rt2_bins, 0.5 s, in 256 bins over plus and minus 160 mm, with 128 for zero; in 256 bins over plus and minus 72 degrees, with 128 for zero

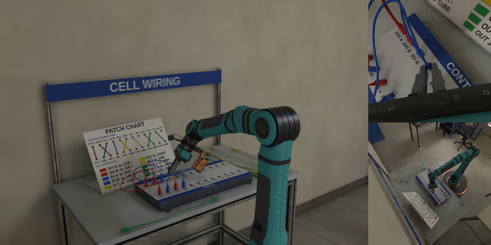R 601 31 87, 25 49 -83, 89 -45 0, 11. Camera -681 878 694, 79 -57 -24, -59 -81 -2

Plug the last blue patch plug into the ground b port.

0 128 128 122 128 128 128 255
